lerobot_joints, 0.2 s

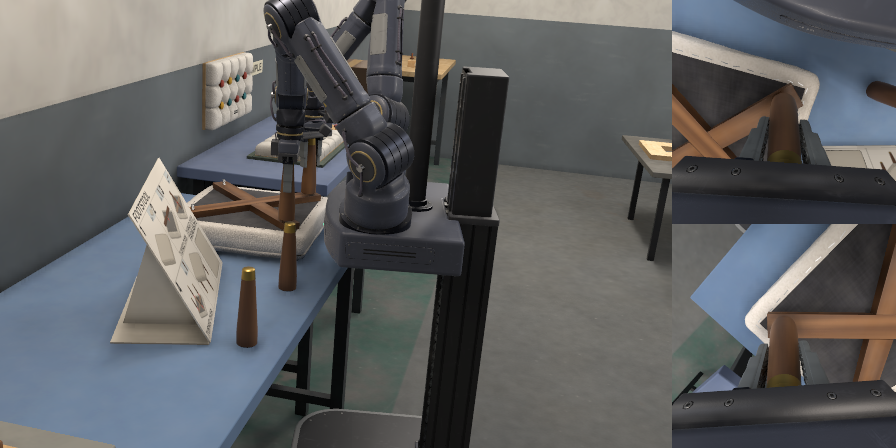R joints 32 2 3 137 -32 35 -137, 252 -338 186, 1 0 -100, 73 69 0, 34. L joints -35 47 22 110 -39 49 88, 283 -90 186, 0 1 -100, -5 100 1, 34. Torso joints 579. Base. Camera 70 1793 734, 4 -95 -32, -100 -7 6
{"right_j1.pos": 31.9, "right_j2.pos": 2.2, "right_j3.pos": 2.7, "right_j4.pos": 136.8, "right_j5.pos": -32.0, "right_j6.pos": 34.7, "right_j7.pos": -137.1, "right_grip.pos": 31, "left_j1.pos": -35.3, "left_j2.pos": 47.5, "left_j3.pos": 22.4, "left_j4.pos": 110.4, "left_j5.pos": -38.5, "left_j6.pos": 49.3, "left_j7.pos": 88.3, "left_grip.pos": 31, "t1.pos": 579.4, "forward.pos": 0.0, "left.pos": 0.0, "turn_left.pos": 0.0}

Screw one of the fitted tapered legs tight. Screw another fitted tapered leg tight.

{"right_j1.pos": 30.7, "right_j2.pos": 2.4, "right_j3.pos": 1.7, "right_j4.pos": 136.7, "right_j5.pos": -32.0, "right_j6.pos": 34.9, "right_j7.pos": -109.5, "right_grip.pos": 17, "left_j1.pos": -30.0, "left_j2.pos": 49.4, "left_j3.pos": 29.3, "left_j4.pos": 110.6, "left_j5.pos": -44.6, "left_j6.pos": 52.0, "left_j7.pos": 67.0, "left_grip.pos": 17, "t1.pos": 579.5, "forward.pos": -0.1, "left.pos": 0.2, "turn_left.pos": 0.0}
